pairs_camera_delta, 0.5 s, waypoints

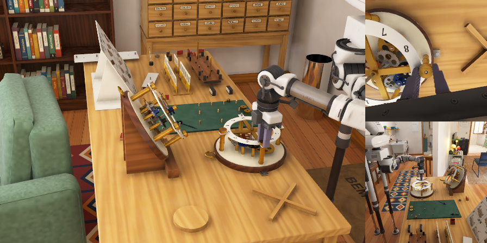R 263 64 1446, -1 88 47, 34 45 -83, 24. Base. Camera 848, 2 -88 -48

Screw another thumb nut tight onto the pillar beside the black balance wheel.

position x=+0 y=+0 z=+0 rotation rx=-0.2 ry=+11.8 rz=+6.4 grip=-24 | base forward=+0 left=+0 turn_left=+0.0
